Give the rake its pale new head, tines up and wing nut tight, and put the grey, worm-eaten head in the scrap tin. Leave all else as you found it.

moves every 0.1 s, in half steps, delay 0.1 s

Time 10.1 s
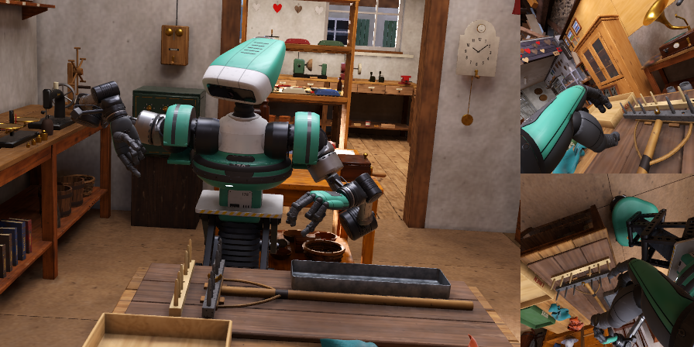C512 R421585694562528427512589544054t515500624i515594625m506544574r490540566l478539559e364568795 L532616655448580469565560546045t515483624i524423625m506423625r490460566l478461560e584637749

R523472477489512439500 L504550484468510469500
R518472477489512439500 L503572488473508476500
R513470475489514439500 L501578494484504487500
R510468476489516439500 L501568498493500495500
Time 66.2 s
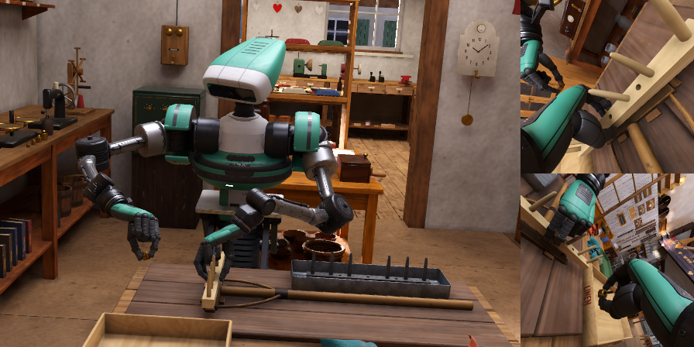C512 R436630629521582447588460473005t514532624i516561625m507544567r490541559l478541554e380593738 L479650649498592462600501498022t515472624i524435625m505435625r490458556l478458551e559626722

L499520502
L500520500
L500514500
L500508500
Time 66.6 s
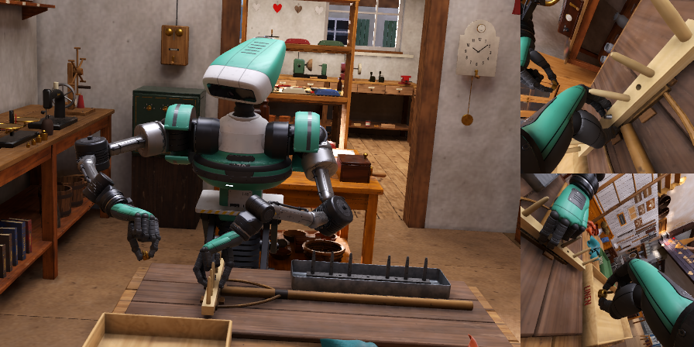C512 R436630629521582447588460473005t514532624i516561625m507544567r490541559l478541554e380593738 L479654649498592462600501498022t515472624i524435625m505435625r490458556l478458551e559627723

Lt503468487i496519493r499499500
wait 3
L500500500t503475491i499514495m500512495
Lt501491498i500505499m500504499
Lt500501500i500499500m500499500
Lt500501500i500499500m500499500
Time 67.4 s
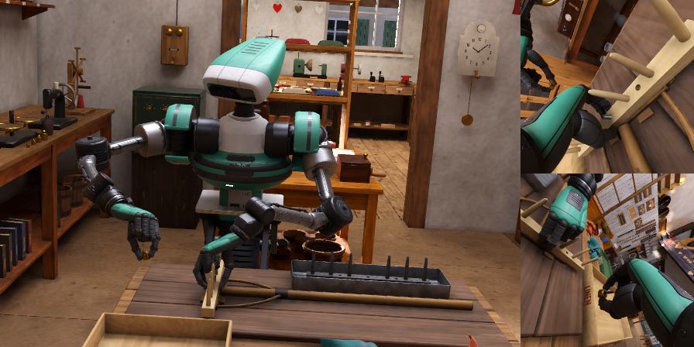C512 R436629629521582447588460473005t514532624i516561625m507544567r490541559l478541554e380593738 L479655649498592462600501498024t514473624i523435625m505434625r490457556l478458551e559627724

Lt500501500i500498500m500498500
Lt500501500i500498500m500498500
Lt500506500i500494500m500494500r500501501l500501501
Lt501511500i500491500m500490500r500500503
Lt501508500m501492500r500501504l500501504
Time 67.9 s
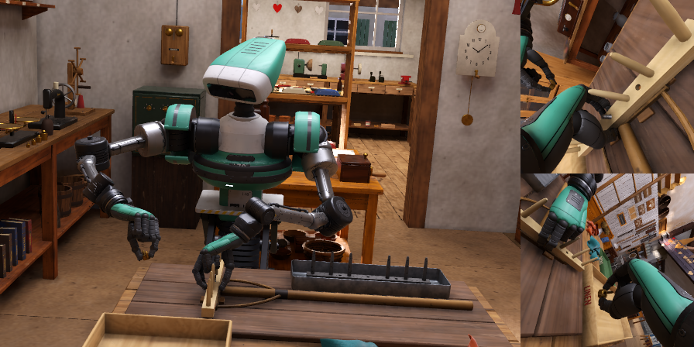C512 R436630629521582447588460473005t514532624i516561625m507544567r490541559l478541554e380593738 L479655649498592462600501498030t514476624i523431626m505431625r490457556l478459551e559627724

Li501495500
Lr501503504l501501506
Lr500502504
Ll501501504
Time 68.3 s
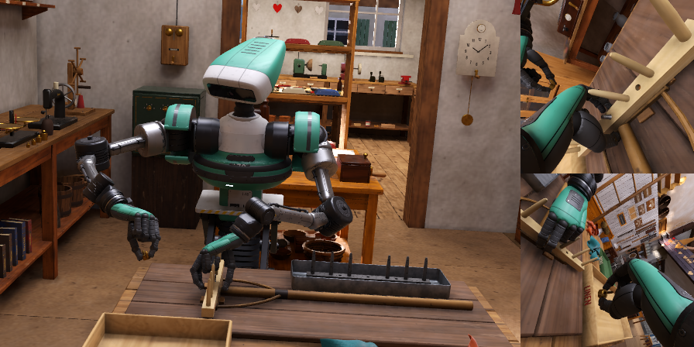C512 R436630629521582447588460473005t514532624i516561625m507544567r490541559l478541554e380593738 L479655649498592462600501498046t515484624i523423626m506423625r490459561l478460555e559627724

Lr500500502
L502498501r500500502
hold
L500498500
hold
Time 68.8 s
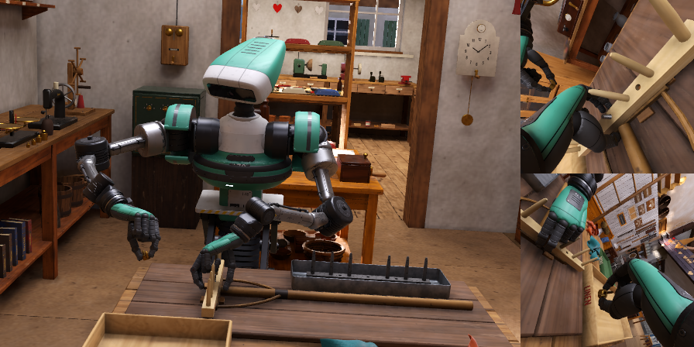C512 R436630629521582447588460473005t514532624i516561625m507544567r490541559l478541554e380593738 L479655649498592462600501498047t515484624i524423626m506423625r490460565l479461559e559627724

L500496500
L500484500
L500468500
L500444500
L504428502
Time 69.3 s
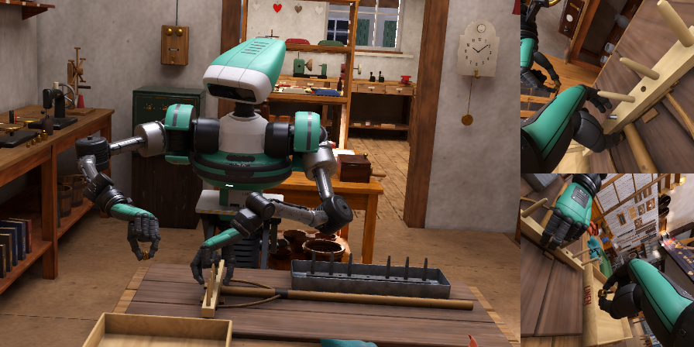C512 R436630629521582447588460473005t514532624i516561625m507544567r490541559l478541554e380593738 L479649649498592462600501498047t515484624i524423626m506423625r490460565l479461559e559625722

L515426500501496503500
L531438498504494506500
R502500501 L560458497507488514500
R506500502499500502500 L586478497509482519500
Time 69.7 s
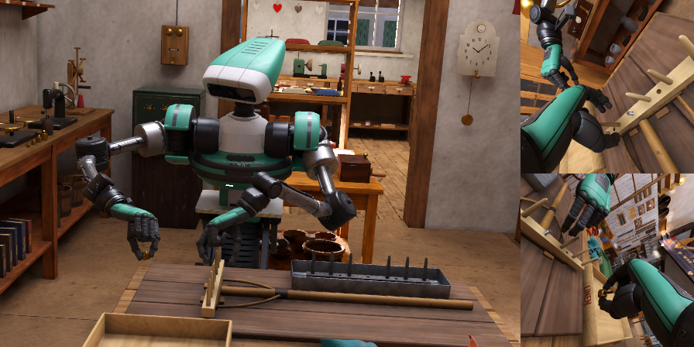C512 R436630629521582447588460473005t514532624i516561625m507544567r490541559l478541554e380593738 L483636649496593463600504501047t515484624i524423626m506423625r490460565l479461559e561622720

R517500512501498507500 L604492496510478522500
R532500522502494510500 L608494496510478522500
R552502535504490517500e501472494 L611496495512478523500
R572502546508486523500e505458487 L611498495512478523500
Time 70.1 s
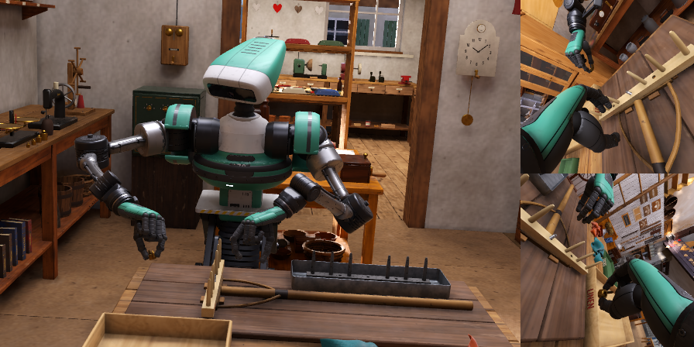C512 R441630632518584448590465475005t514532624i516561625m507544567r490541559l478541554e380592738 L505634648486594468597520517047t515484624i524422626m506423625r490460565l479461559e575625728

R585502556509484525500t500505499e513452479 L611498495512476523500
R590506560510482528500t500506499i500495499m500500499l500500499 L607502498512478523500
R589508557508484527500t500508498i501494498m500500498r500501498 L592510498509482519500
R582512552507486525500t500506499i501494499l500500498 L571524498507486514500
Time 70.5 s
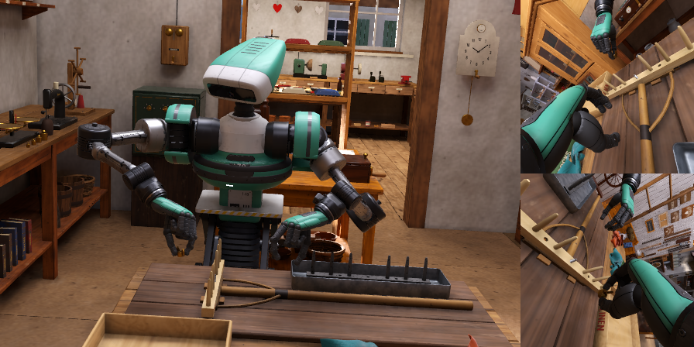C512 R461631645506589455598487486005t514533624i516561625m507544566r490542559l478541553e383581733 L529635648474593473587535535047t515484624i524422626m506423625r490460565l479461559e588627741

R570520541507488520500t500504499i501496499r500501499l501500499e535474469 L540538498505490509500
R558530527505492513500i500496499m500500501r500500501l501500500e534484471 L516548498
R546540515504496506500l501500501e530498476 L503542499
R534542506501498503500 L500528500
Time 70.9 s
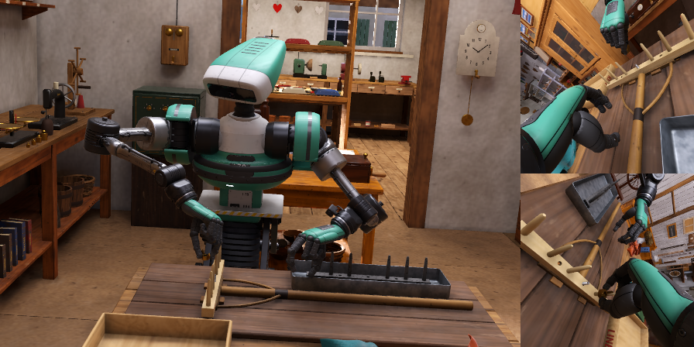C512 R473637651499591458600497491005t513533624i516562625m507544566r490542558l479541553e389577729 L535642648471592474584537540047t515484624i524422626m506423625r490460565l479461559e589630745

R523534501 L499510502
R515526500
R508512501
hold
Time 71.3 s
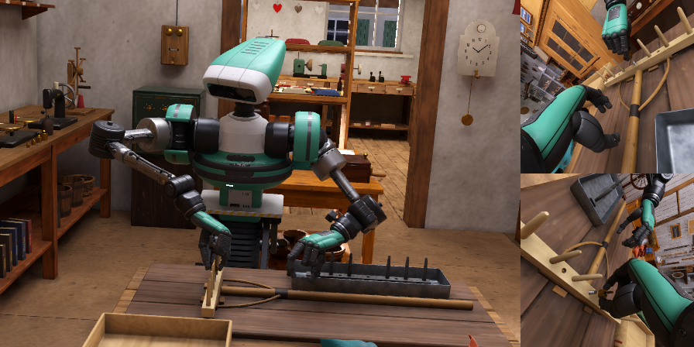C512 R477643652498591459600498492005t513533624i516562625m507544566r490542559l479541553e393579725 L535645648471592474584537540047t515484624i524422626m506423625r490460565l479461559e589630746

hold
hold
R500500500
R502504501 L500500500
R502506501
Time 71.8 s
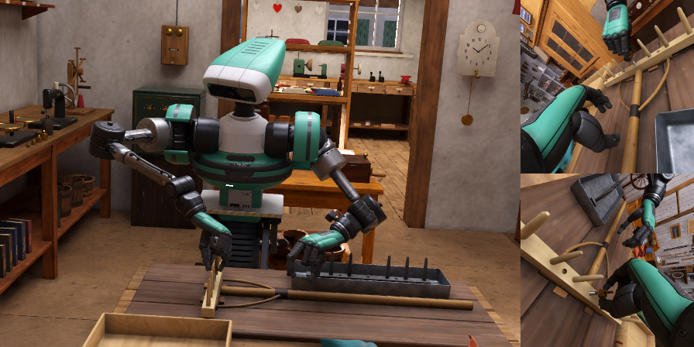C512 R478644652499591459600498492005t513533624i516562625m507544566r490542559l479541553e393580725 L535645648472592474584537540047t515484624i524422626m506423625r490460565l479461559e589630746

R502508501
R502510501
R501512503
R499514502
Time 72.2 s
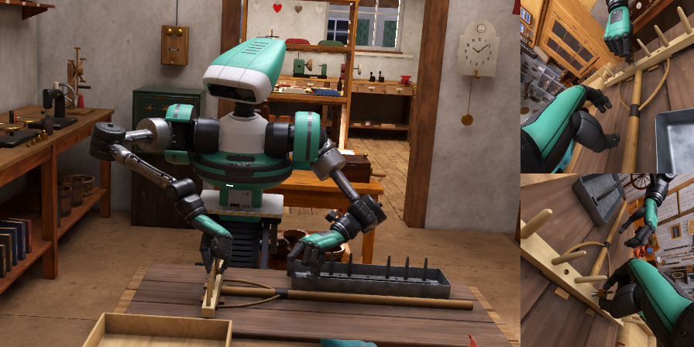C512 R478646652499591459600498492005t513533624i516562625m507544566r490542559l479541553e394580725 L535645648472592474584537540047t515484624i524422626m506423625r490460565l479461559e589630746

R499514502
R500512500
R500508500
hold
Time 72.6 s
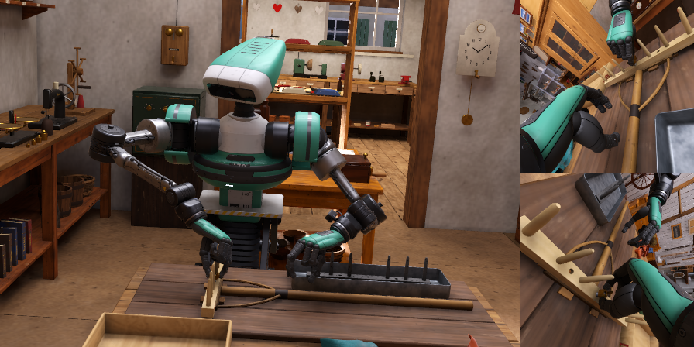C512 R478648652499591459600498492005t513533624i516562625m507544566r490542559l479541553e394582725 L535645648471592474584537540047t515484624i524422626m506423625r490460565l479461559e589630746

R500500500
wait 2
Rm500500501l500500501
Rt500499500i500503501
Rt500485503i499515503m500500502r500499501
Rt499468501i498530502m500500502r500500502l500500502
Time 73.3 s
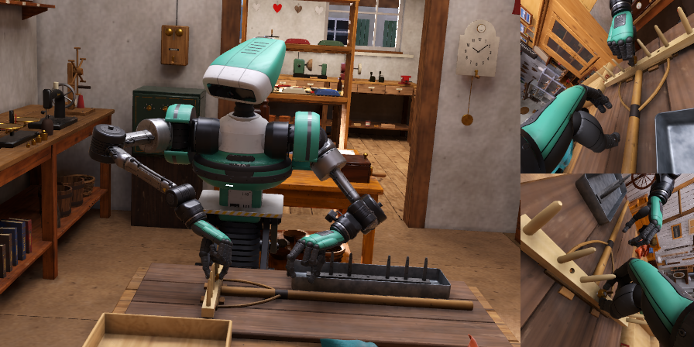C512 R478649652499591459600498492007t513531624i516563626m507544567r490542559l478541554e394582725 L535645648471592474584537540047t515484624i524422626m506423625r490460565l479461559e589630746

Rt502462499i499532500m500500502r500501504l501498503
Ri501528496m500500506r500501504l500499503
Rt502483497i501516496r500500502
Rr500499501l500500502
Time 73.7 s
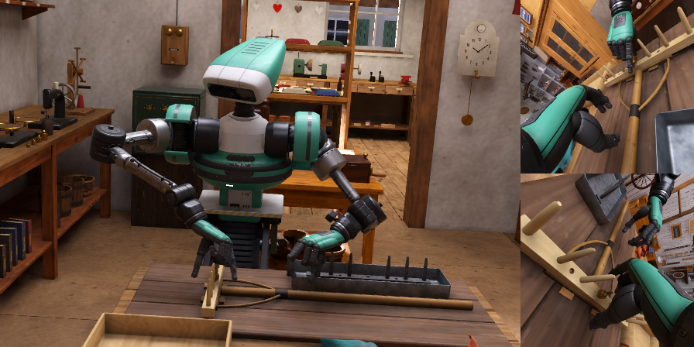C512 R478649652499591459600498492064t515493625i515601625m507544572r490542563l478539557e394582725 L535645648471592474584537540047t515484624i524422626m506423625r490460565l479461559e589630746

Rr500499501
hold
R500500500501500498500t500504501i500497500r500499502l501500501
R503498499504500495500t500510501i500496500r500499502 L500502500
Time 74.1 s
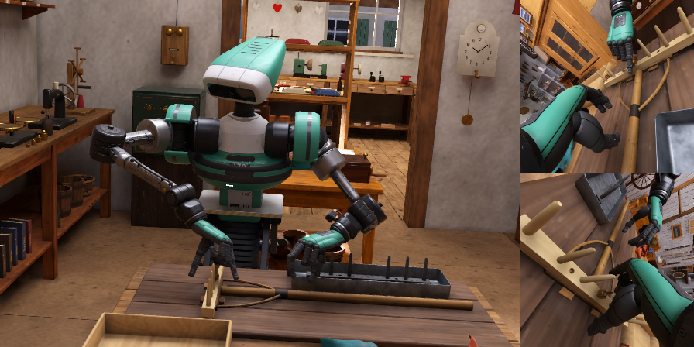C512 R478649652499591459600498492070t515488623i515601625m507544574r490541564l478539559e394582725 L535645648471592474584537540047t515484624i524422626m506423625r490460565l479461559e589630746

R504496495509500493500t500509501i500497500 L500506500
R508494491517500490500t500507501i500501499 L499510502
R510494487524500489500t500503500i500503498 L499514502
R512492488525500487500i500504498 L500516500
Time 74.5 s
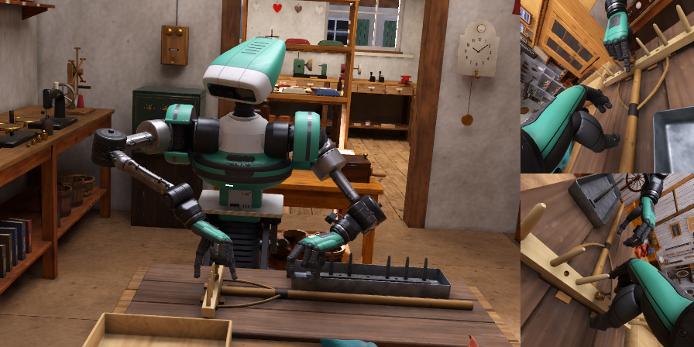C512 R479648651504594467599493491055t515498625i515593627m507544574r490540566l479539559e395585724 L535646648471592474584537540047t515484624i524422626m506423625r490460565l479461559e589631746

R512492488526498485500t500506501i500503500 L502516501
R512492488527498483500t499500500i500509498 L502516501
R512492488526500485500i500504498e533516484 L500514500
R509492489523500486500i500500499e530510485 L499510502
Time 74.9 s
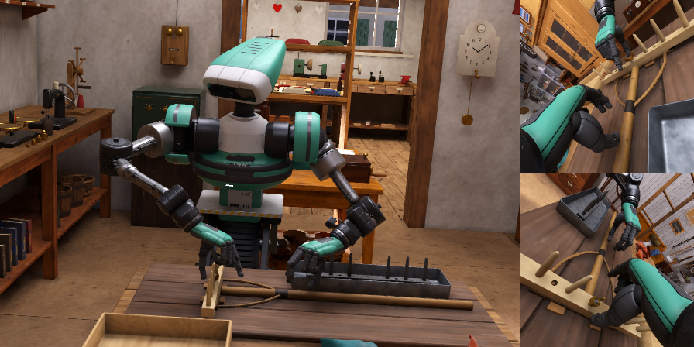C512 R482647649516598489598482490056t515500625i515599626m507544574r490540566l479539559e403591720 L535650648471592474584537540047t515484624i524422626m506423625r490460565l479461559e588632747

R508494491517500490500t500499500i500496500 L499506502499500502500
R504498495509500495500t501509501i500492502r500500499
Rt501500500i500501500r500499500
Rt500503500i500497500r500500499
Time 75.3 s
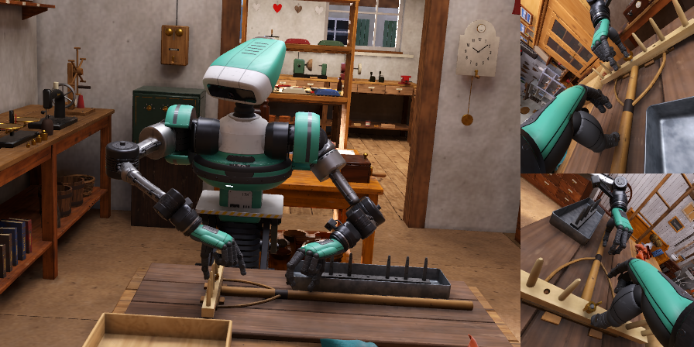C512 R484646648521598497597478488049t515504625i515593627m507544574r490540566l479539559e406592719 L535651648471592473583538540046t514483624i524422626m506423625r490460565l479461559e588633747

Rt500512500i500487500m500500498r500500498l500500498 Lt501501501
Rt501523499i501476500m500500497r500500497
Rt500494499i500505499m500500501r500500501l500500501 L500504500
Rt501484499 L500504500
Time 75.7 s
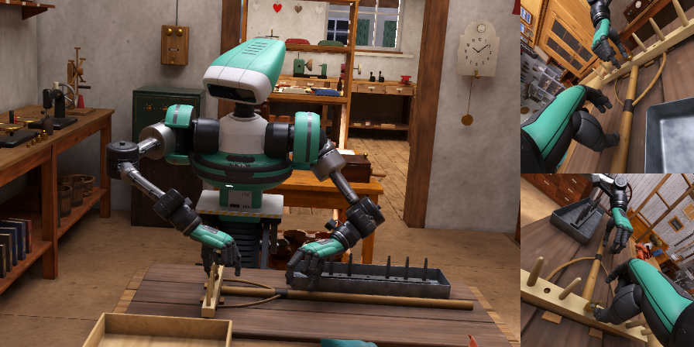C512 R484646648521598496597479488029t514516625i516577627m507544572r490540564l479539558e406592719 L535651648471592474583538540046t514483625i524422626m506423625r490460565l479461559e588633747

R501502498t501479499
R499502497t500492499
R498500499t499500500
Rt500503500 Lt501502500
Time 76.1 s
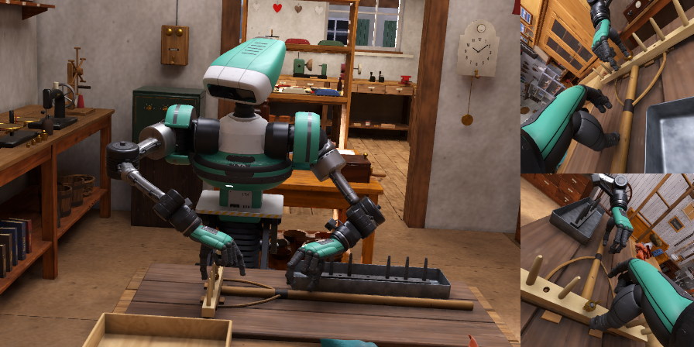C512 R483646648521598496597479488057t515497624i515594626m507544574r490540566l479539560e406593719 L535651648471592474583538540045t515483625i524422626m506423625r490460565l479461559e588633747

hold
R501500507502502501500t500501500
R504500517 Lt502502500
R504500521 Lt502503500
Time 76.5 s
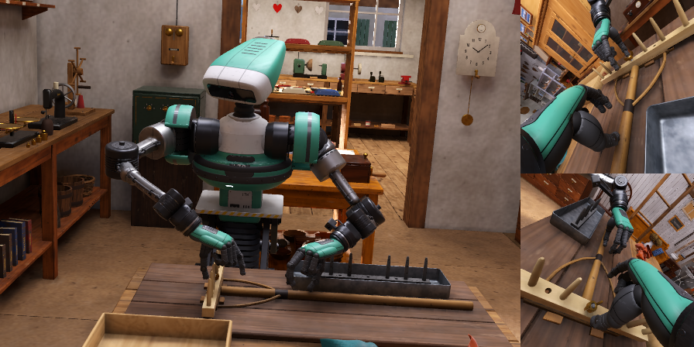C512 R484646649521598497597479487055t515499624i515594626m507544574r490540566l479539560e406592719 L535651648471592474583538540045t515483624i524422626m506423625r490460565l479461559e588633747

R506500522
R508498521501500498500
R513498521
R523500518
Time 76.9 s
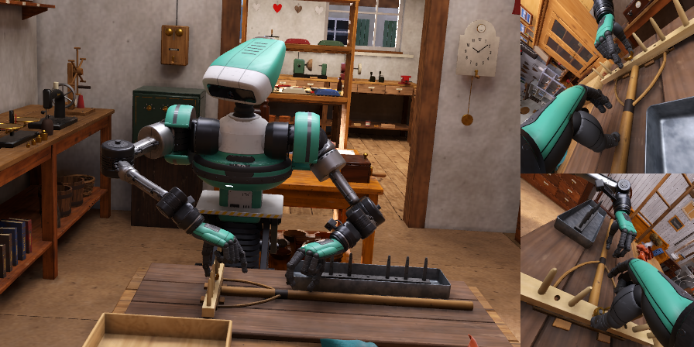C512 R485646653521598497597478487056t513499624i515594626m507544574r490540566l479539560e402592721 L535651648471592473583538540046t515483624i524422626m506423625r490460565l479461559e588633747

R530500515
R538500503t504502501
R538498488t504504501
R530500471
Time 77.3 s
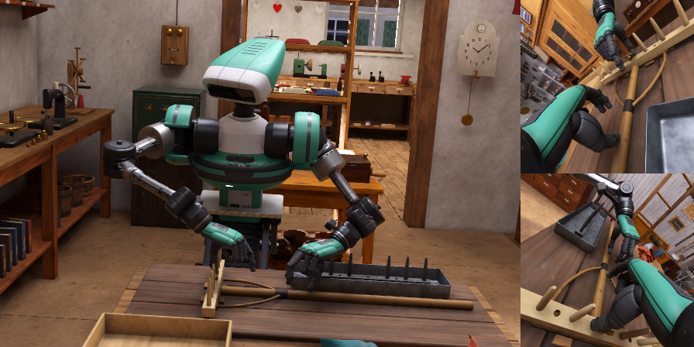C512 R492646654521598497597479487059t516495624i515594626m507544574r490540566l479539560e406592719 L535651648471592473584538540046t515484624i524422626m506423625r490460565l479461559e588633747

R515500461500500500500t501507501e544500484
R494500458t499507501
R474498463t497506501 Lt501503501
R460500476t494503500
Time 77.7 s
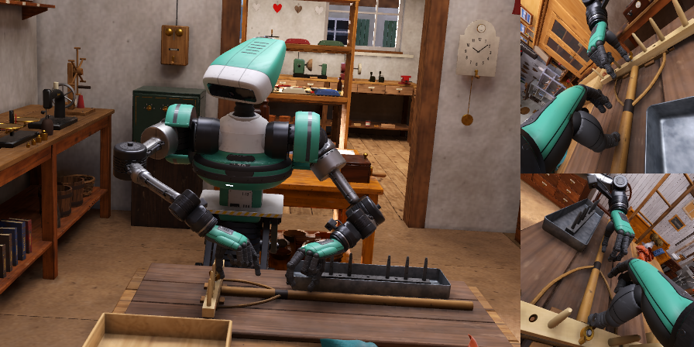C512 R493646648521598498597479487053t521501625i515594625m507544574r490540566l479539560e412592717 L535651648471592473583538540046t515483624i524422626m506423625r490460565l479461559e588632747

R454500491t493500500
R456502512t492495499
R468504530t494492499
R487504540t497490499
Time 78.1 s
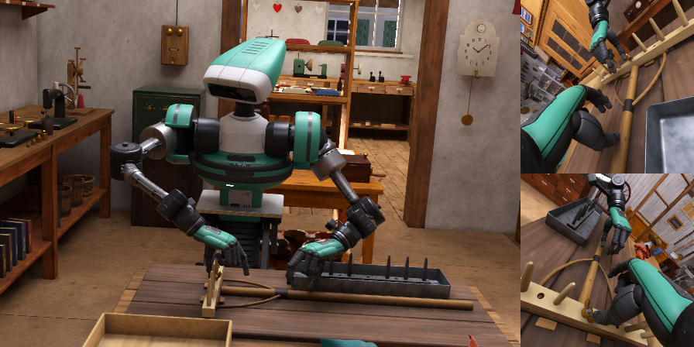C512 R485646648521598497597478487047t512507625i515594625m507544574r490540566l479539560e408593718 L535651648471592474583538540045t515483625i524422626m506423625r490460565l479461559e588632747

R507502544t501491499e469490513 Lt501504500
R526500535t504494499
R540500524t506497500
R542500503t507500501
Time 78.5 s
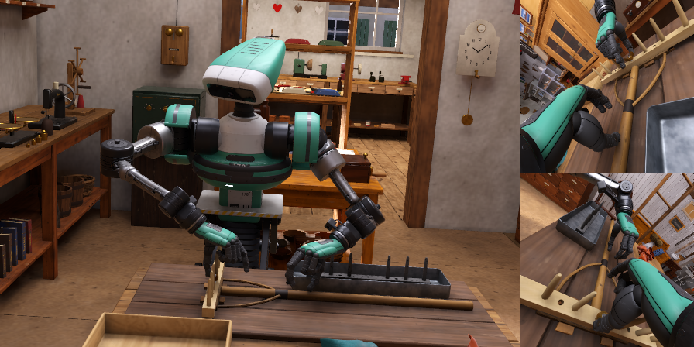C512 R487646655521598497597479487059t509495623i515594625m507544574r490540566l479539560e402592721 L535650648471592474584538540047t515484624i524422626m506423625r490460565l479461559e588632747

R539500484t507503501
R527500468t505506501
R511500459t502508501
R490498457t499508501
